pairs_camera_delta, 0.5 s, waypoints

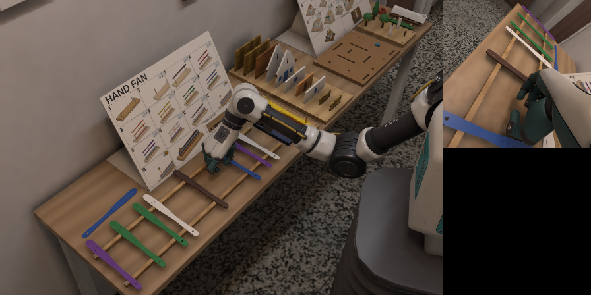R -2 59 1414, -3 67 74, -68 53 -50, 9, tips 17 30 107, 18 64 108, 6 43 74, -10 40 66, -21 39 59. Base. Camera 1866, 0 -70 -72

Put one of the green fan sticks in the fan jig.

position x=-125 y=+112 z=-100 rotation rx=-1.3 ry=-0.5 rz=-2.1 grip=+1 thumb thumb_x=+0 thumb_y=+0 thumb_z=+0 index index_x=+0 index_y=-1 index_z=+0 middle middle_x=+0 middle_y=+0 middle_z=+0 ring ring_x=+0 ring_y=+0 ring_z=+0 little little_x=+0 little_y=+0 little_z=+0 | base forward=+0 left=+0 turn_left=+0.0
